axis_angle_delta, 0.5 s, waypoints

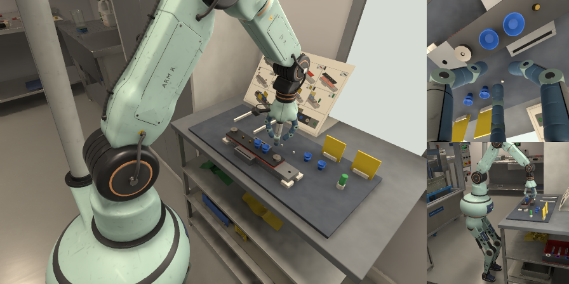R 478 -19 105, 2 0 -100, 87 50 2, 34, tips 0 -25 147, 22 13 146, -21 12 146. Base. Camera -92 -391 597, 48 62 -62, 78 -62 -2

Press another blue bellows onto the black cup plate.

position: 7.7 -8.3 -2.5; rotation: -0.31 0.94 0.12 0.8; gripper: 3.4; thumb: 0.0 0.0 0.0; index: 0.0 0.0 0.0; middle: 0.1 -0.1 0.0
